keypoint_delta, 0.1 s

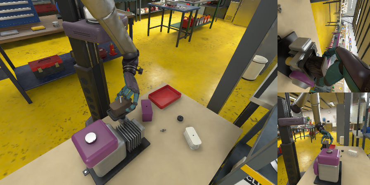R -65 445 425, -55 68 -48, 66 0 -75, 73, tips 15 4 125, 24 91 126, 6 92 125, -10 41 66, -21 39 59. Base. Camera 674, 1 67 75, 100 -1 0

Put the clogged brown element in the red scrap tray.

R499504499497500503503499497t500497500i500502500m500501500r500500500l500500500 B500500500
